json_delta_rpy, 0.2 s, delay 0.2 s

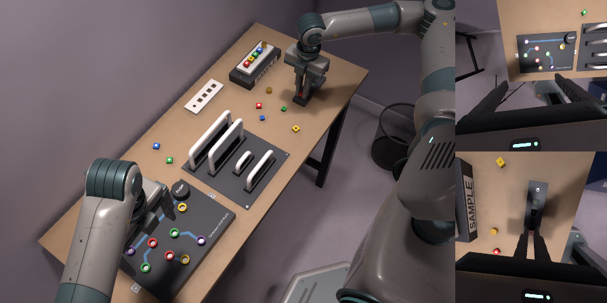R 479 -464 46, 0 0 -100, -100 9 0, 14. L 511 237 265, 0 0 -100, 0 -100 0, 128. Base. Camera 179 386 1065, 32 -44 -84, -85 -52 -6

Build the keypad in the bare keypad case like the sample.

{"right": {"position": {"x": -0.1, "y": 0.0, "z": -0.8}, "grip": 0.00}}
